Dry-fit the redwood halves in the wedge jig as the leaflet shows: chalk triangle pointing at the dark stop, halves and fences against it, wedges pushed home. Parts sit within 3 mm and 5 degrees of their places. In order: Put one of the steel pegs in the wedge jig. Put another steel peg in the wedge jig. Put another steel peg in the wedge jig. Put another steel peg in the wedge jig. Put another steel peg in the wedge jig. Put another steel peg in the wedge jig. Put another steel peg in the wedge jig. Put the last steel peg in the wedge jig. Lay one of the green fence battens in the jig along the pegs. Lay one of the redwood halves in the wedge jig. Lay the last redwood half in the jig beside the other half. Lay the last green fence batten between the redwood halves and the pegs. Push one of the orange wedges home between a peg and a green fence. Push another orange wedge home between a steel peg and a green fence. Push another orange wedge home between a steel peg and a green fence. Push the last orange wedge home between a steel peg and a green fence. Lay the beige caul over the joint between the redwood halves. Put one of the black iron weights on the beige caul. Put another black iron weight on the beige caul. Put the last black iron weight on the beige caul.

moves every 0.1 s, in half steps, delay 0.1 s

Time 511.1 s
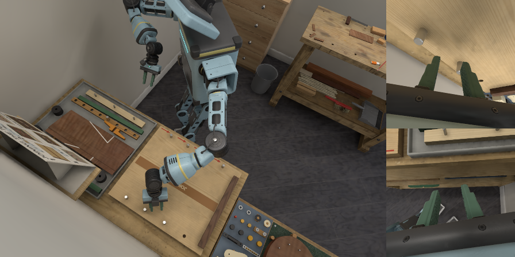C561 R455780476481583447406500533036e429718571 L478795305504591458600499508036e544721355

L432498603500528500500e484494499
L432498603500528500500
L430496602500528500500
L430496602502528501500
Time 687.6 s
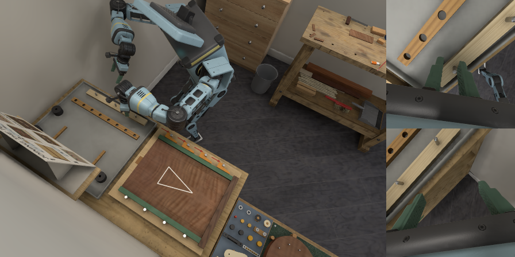C561 R405785491456587476450499587090e405732579 L425794436497600496502504600024e491739402

R533500507496466502500 L418518580504526486500e407504602
R531500508496466502500 L432514566502522489500
R527500506497470501500 L449510550501516491500
R519500503498482499500 L471506527500510496500
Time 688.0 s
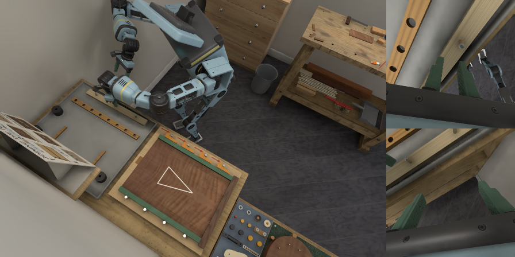C561 R412785493462585463429500571090e406733586 L409797452507600499520500598024e474741423

R507500500500494500500
hold
R500500500500500500500
R499500502
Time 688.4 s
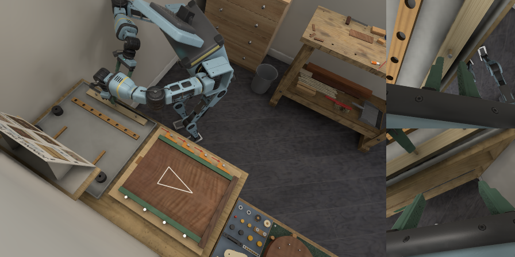C561 R414785493464585461426500567090e406733587 L407798454508600499523499597024e473741425

hold
hold
L499522497
L499542497
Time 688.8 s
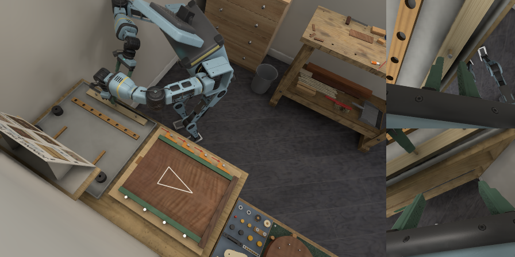C561 R414785493465585460426500567090e406733587 L406798454508600499523499597024e473742425

L499550497
L500542500
L500528500
L500514500500500500476
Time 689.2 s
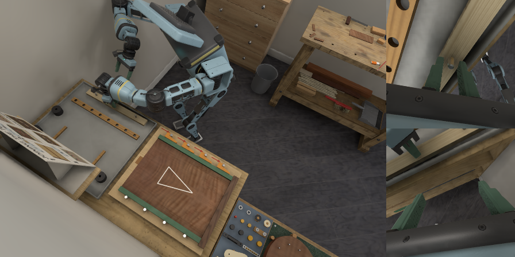C561 R414785493465585460426500567090e406733587 L406808453508600499523499597024e473747425

L499506502
hold
L500500500
L500494500
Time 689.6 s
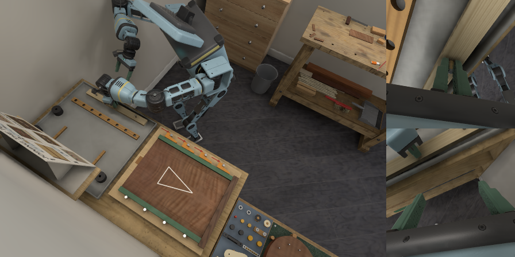C561 R414785493465585460426500567090e406733587 L406809454508600499523499597009e473748425

L500470500
L503440495e506462490
L521430475
L542438449
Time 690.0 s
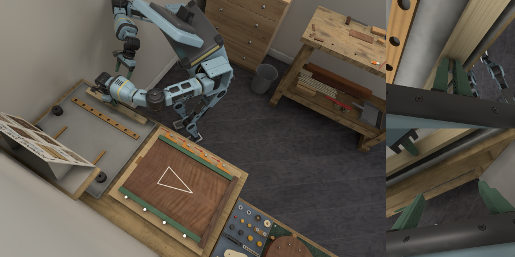C561 R414785493465585460426500567090e406733587 L407801453508600499523500597009e475742422

L563462424
L575484408500502500500e575490408
Re501492498 L581494402e585494412
L583492403e588496421
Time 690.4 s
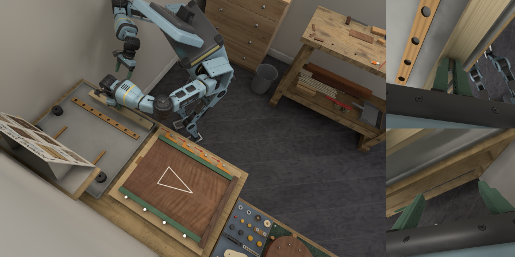C561 R414785493465585460426500567090e406733587 L421794435507600498524500597009e490739403

L582492405e592498430
L580496404e594500439
L578496403e592496449
L580496404
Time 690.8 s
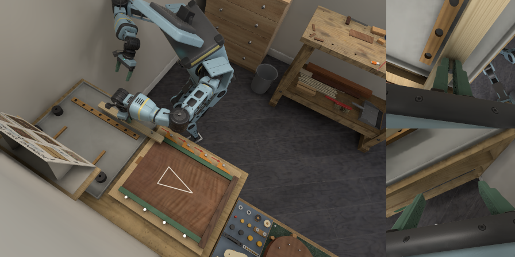C561 R414785493465585460426500567090e406732587 L441793411507600499524500597009e511739389

L580494404
L582498405
L580498404500500500500
L580498404e591500484
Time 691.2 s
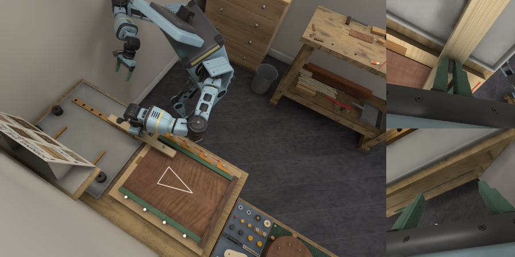C561 R414785493465585460426500567090e406732587 L457793393507600499524499597009e532740382

L580498404e582496491
L579498406
L579502406
L580502404498502499500
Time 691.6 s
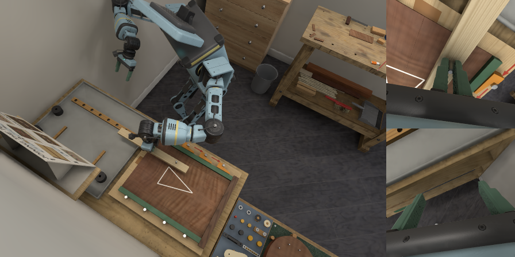C561 R414785493465585460426500567090e406732587 L475793372507600499525499597009e549740381

L580502404
L580502404
L580502404
L577500409
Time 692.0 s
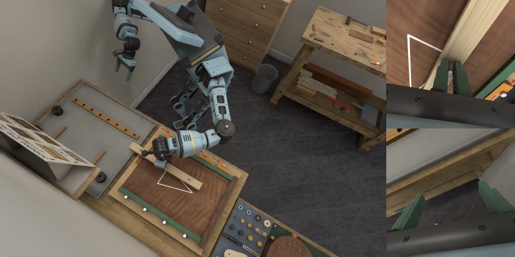C561 R414785493465585460426500567090e406732587 L493794350507600499526499597009e560742382

L564500425
L548500443
L525500468
hold
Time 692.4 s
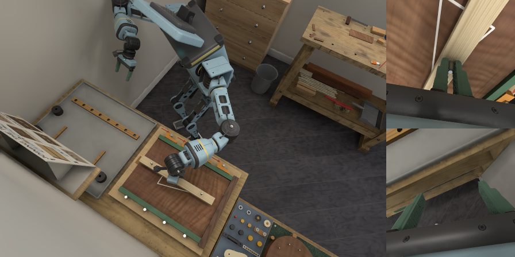C561 R414785493465585460426500567090e406732587 L506794335507600499525499597009e563742382

L497498501500500500500
hold
L500500500
L500518500
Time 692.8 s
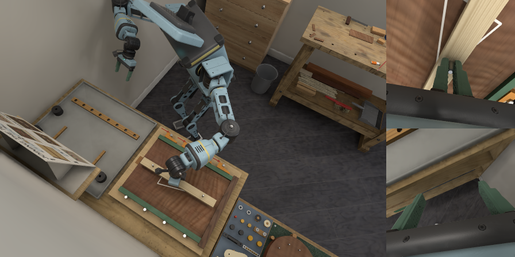C561 R414785493465585460426500567090e406732587 L506794335507600499526499597009e563742382

L502536501e501500498
L501536503500502500500
L500524500
L500512500
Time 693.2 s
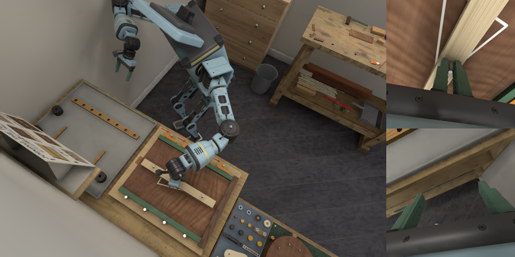C561 R414785493465585460426500567090e406732587 L506801335507600499527500596009e563743382

hold
hold
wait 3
L499498502
hold
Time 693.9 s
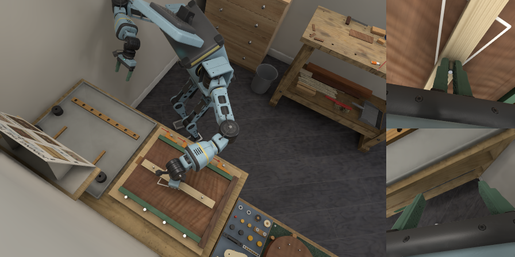C561 R414785493465585460426500567090e406732587 L506802335507600498526500596009e563743382

hold
hold
L500500500500500500521
hold
hold
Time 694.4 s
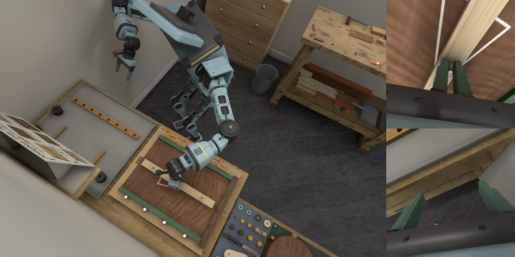C561 R414785493465585460426500567090e406732587 L506802335507600498527500596030e563743382

hold
R500484500 L500486500
R500456500 L500462500
R500430500 L500438500
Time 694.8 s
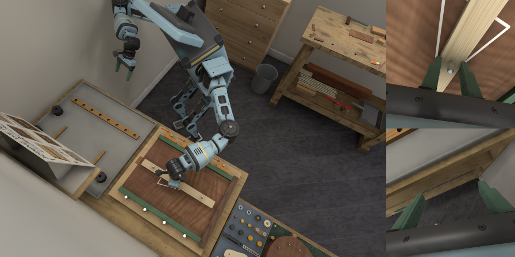C561 R414782493465585460426500567090e406730587 L506800335507600498527500596030e563742382

R500414500 L500424500
R500414500 L500424500
R500428500 L500436500
R500452500 L500458500
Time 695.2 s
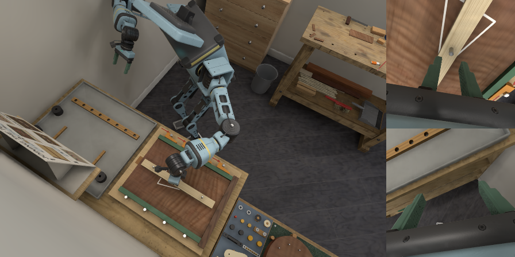C561 R414764493464585460426500567090e408722588 L506784335507600498526500596030e562739382

R500478500 L500482500
hold
hold
hold
B501500504
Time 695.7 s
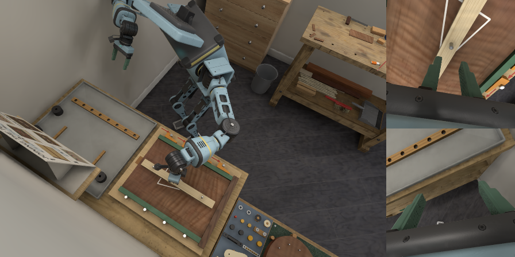C561 R414760493465585460426500567090e409721588 L506780335507600498527500596030e562739382

B503501512
B506502522
B508503531
B510504539
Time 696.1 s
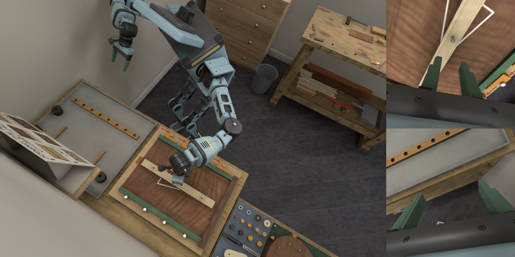C561 R414760487466585459423500563090e403721579 L513780333507600499522500598030e569739383

R501500498 B511504547
B513505554
B515506561
B517506566
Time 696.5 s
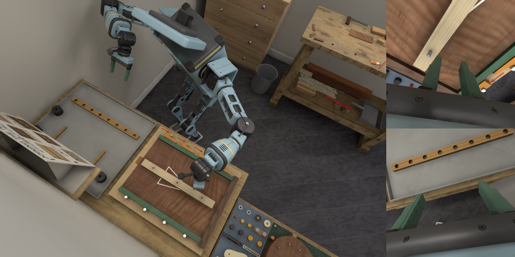C561 R418760465473585454414500551090e393721552 L539780328507600500507500600030e588739386

B517506571
B518507574
B519508577
B519508580
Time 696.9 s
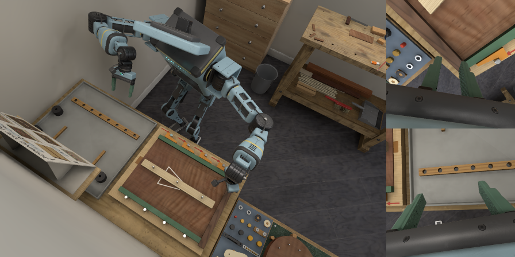C561 R429760435484585449405500531090e385721514 L578780328507600501485500599030e613739396

B520508581
B520508580
B519507578
B518507576
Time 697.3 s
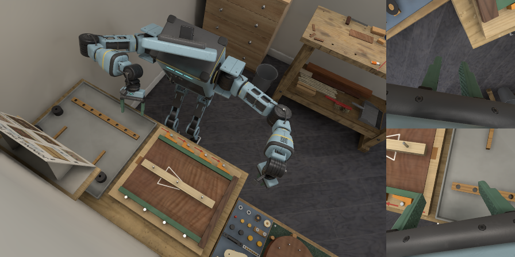C561 R449760405497585447400500506090e387721471 L620780338507600503461500592030e637739412

B518507574
B517507570
B516506564
B514505558
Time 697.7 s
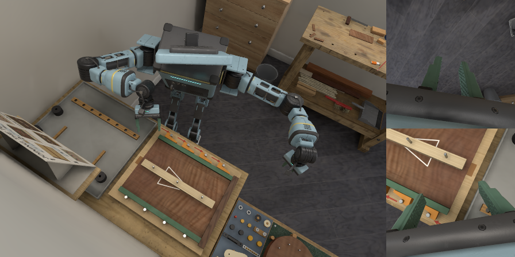C561 R473760384509585448401500484090e398721435 L654780356506600505442499581030e654739432

B512505551
B511504544
B509503536
B507502527
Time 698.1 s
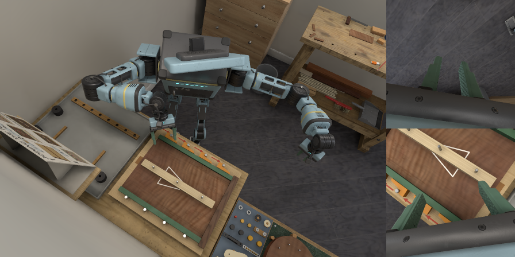C561 R492760372516585449405500469090e408720414 L675780372505600505430499571030e663739446

B505501519
B502501510
hold
hold
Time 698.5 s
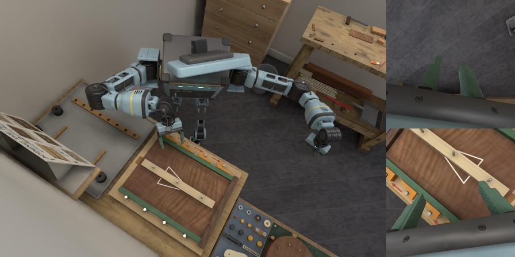C561 R498760369519585450406500465090e412721408 L681780378505600506427499568030e664739450

hold
hold
hold
hold
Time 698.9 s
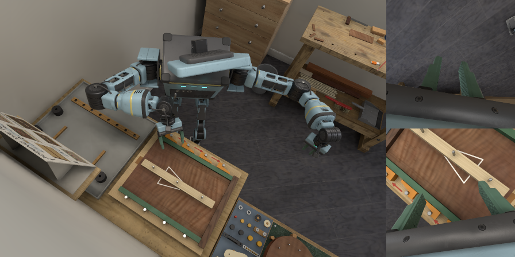C561 R498760369519585450406500465090e411721409 L681780378505600506427500568030e664739450

R470512488500516500478
R433524474503534499500
R407534464504548498500
R391540459504556498500
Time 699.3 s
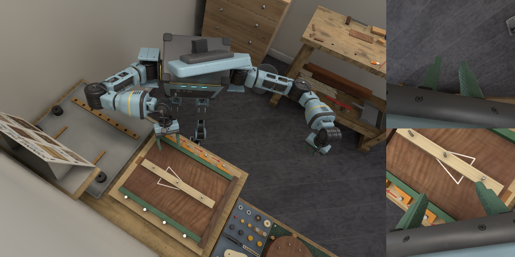C561 R488763366511585449402501481068e406724412 L681780378505600506427500568030e664739450

R387542459504558498500e464522527
R384544459503560499500e467518526
R383544464503562499500
R384546466504560498500
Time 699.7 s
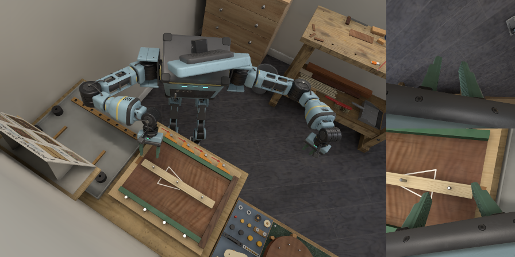C561 R463773357489587451404503526068e399729417 L681780378505600506427500568030e664739450

R383548471504560498500
R386552475504560500500
R386552477504560500500e489518510
R387552480503560499500e489518510
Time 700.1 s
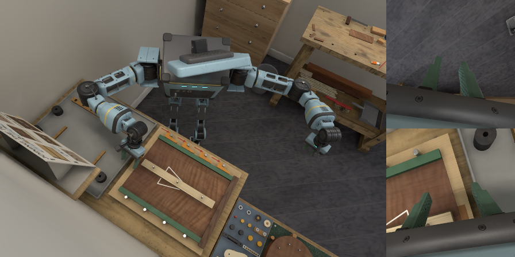C561 R438784350470588464425502567068e395735420 L681780378505600506427500568030e664739450

R389554484503560499500e495518504
R393554486504556498500
R412542486501548498500
R433536493503536499500
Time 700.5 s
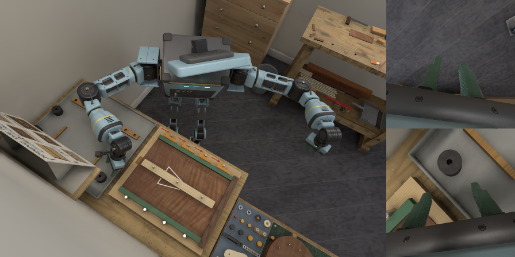C561 R413795347460590482461501592068e394739421 L681780378505600506427500568030e664739450

R465516495502518501500
hold
hold
hold
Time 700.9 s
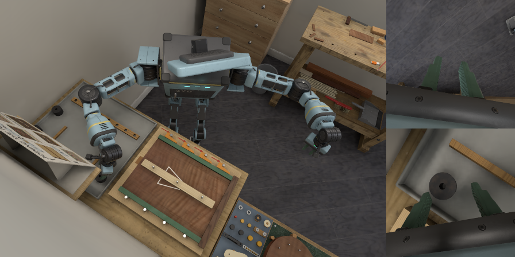C561 R407799346458590488473500596068e395740420 L681780378505600506427500568030e664739450

R489520481500500500500
R477542466498502499500
R481554474
R493550488
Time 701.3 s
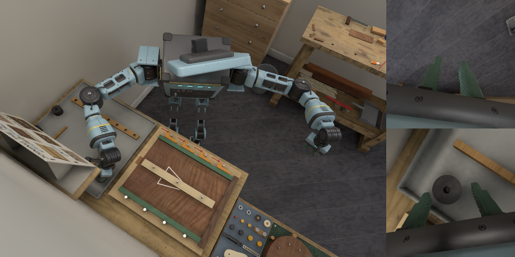C561 R404805341458590488474500597068e397743418 L681780378505600506427500568030e664739450

R498534499
R500518500500500500460
R500506500500500500460
R500502500500500500460
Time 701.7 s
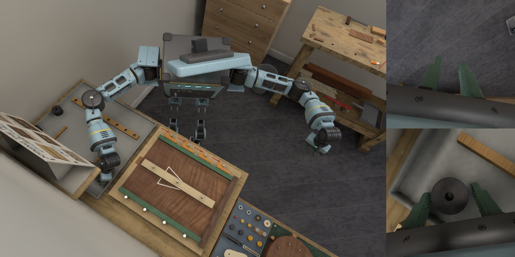C561 R404811341458590488474500597056e398746417 L681780378505600506427500568030e664739450

R500500500500500500490
R502494501500500500490
R505470508500500500490
R514440516e488472511
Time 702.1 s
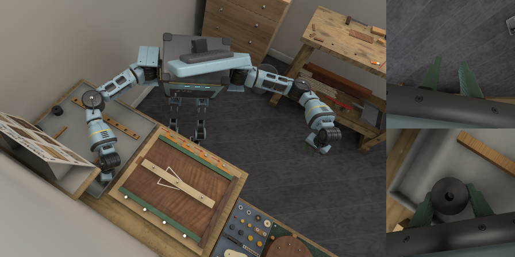C561 R404809341458590489474500597054e397745417 L680780378505600506427499568030e664739450

R541426521499496502500e492464509
R573430520500490500500e505468496
R602448503500486500500e525478476
R620470491500482500500e541488458
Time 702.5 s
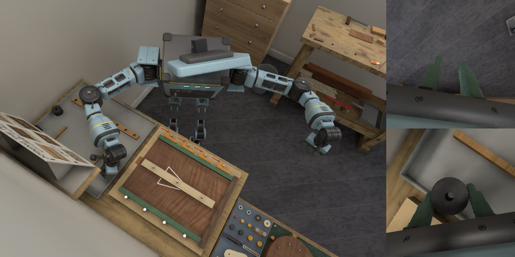C561 R418796345459590485468501595054e398738417 L681780378505600506427500568030e664738450

R628484485500480500500e555490447
R627482484500480500500e563492445
R628480485500482500500e568490449
R627486486500482500500e574492450
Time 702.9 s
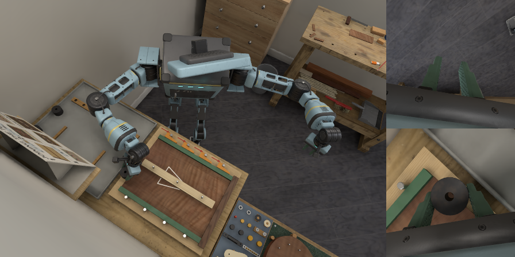C561 R446793341461590480454500589054e411737405 L681780378505600506427500568030e664739450

R627488484500480500500e579494453
R626490485500480500500e581496459
R627492486498480499500e590498460
R627492486497480501500e593498466
